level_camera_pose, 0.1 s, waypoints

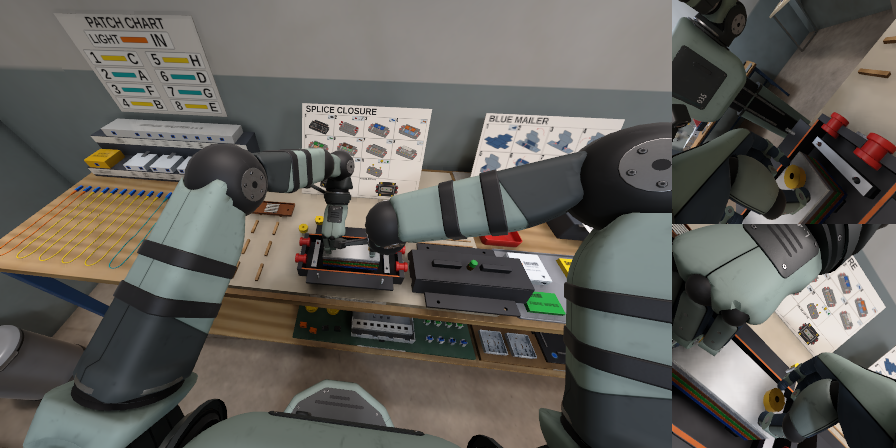R 97 482 339, 1 100 0, 21 0 98, 19, tips 13 17 104, 13 62 105, 5 36 62, -8 34 55. L -14 482 350, 1 100 0, 11 0 99, 19, tips 13 -17 104, 13 -61 105, 6 -37 62, -8 -34 56. Base. Head 6 49. Camera 582, 0 75 66, 100 0 0
R524621335501600500521500598019t500500500i500500500m500500500r500500500 L496620337501600500511500599019t500500500i500500500m500500500r500500500 B500500500 E500500

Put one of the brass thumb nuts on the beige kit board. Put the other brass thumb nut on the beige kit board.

R524621335500600500520500598017t500502500i500498500r500500499 L496620338501600500509500600019t500499500i500498500m500500499r500500499 E501500
